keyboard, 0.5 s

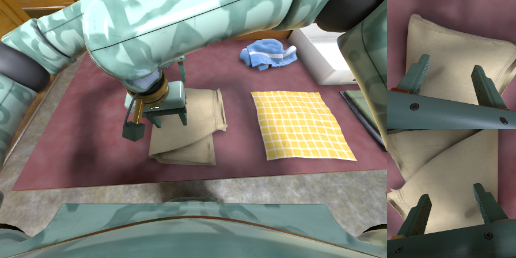R -61 300 181, 12 99 7, -99 13 -4, 62. L -70 303 349, 12 99 1, 99 -12 4, 62. Base. Head 0 62. Camera 405, 0 88 47, 100 0 0

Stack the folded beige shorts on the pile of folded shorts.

R> a51 f5 s20 k3 L> a52 f5 s6
